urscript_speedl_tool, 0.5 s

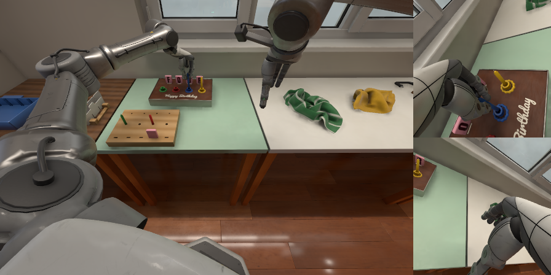R 172 239 397, 0 100 0, 43 0 90, 104, tips 9 -10 133, 25 112 135, 7 113 135, -11 113 131. L -98 363 753, 0 100 0, -74 0 -68, 1, tips 17 -40 135, 26 -58 135, 7 -57 136, -11 -45 65. Base. Camera 486, 0 74 67, 100 0 0

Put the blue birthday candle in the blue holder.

speedl(in_tool([0.000, 0.000, 0.000, 0.00, 0.00, 0.00]), a=5) # right
rq_move(0) # right
set_thumb([0.000, 0.000, 0.000]) # right
set_index([0.000, 0.000, 0.000]) # right
set_middle([0.000, 0.000, 0.000]) # right
set_ring([0.000, 0.000, 0.000]) # right
speedl(in_tool([-0.001, 0.003, 0.025, 0.00, 0.00, 0.00]), a=5) # left
rq_move(255) # left
set_thumb([0.000, 0.000, 0.000]) # left
set_index([0.000, 0.000, 0.000]) # left
set_middle([0.000, 0.000, 0.000]) # left
set_ring([0.000, 0.000, 0.000]) # left
set_base([0.000, 0.000, 0.000])
